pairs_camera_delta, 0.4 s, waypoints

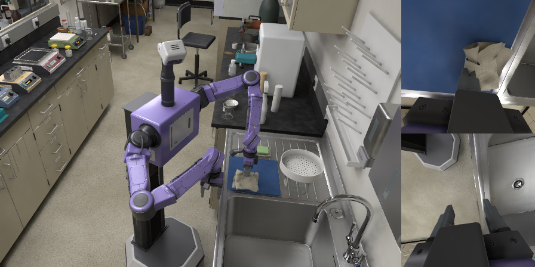R 45 270 1495, -4 81 58, 99 10 -7, 61. L 239 210 1765, -5 84 54, -14 53 -84, 3. Base. Camera 1233, 4 -81 -58

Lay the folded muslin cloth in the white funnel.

R: position x=-1 y=+0 z=+0 rotation rx=+0.0 ry=+0.0 rz=+0.0 | L: position x=+9 y=-60 z=-58 rotation rx=+3.0 ry=+0.3 rz=-0.1 grip=-3
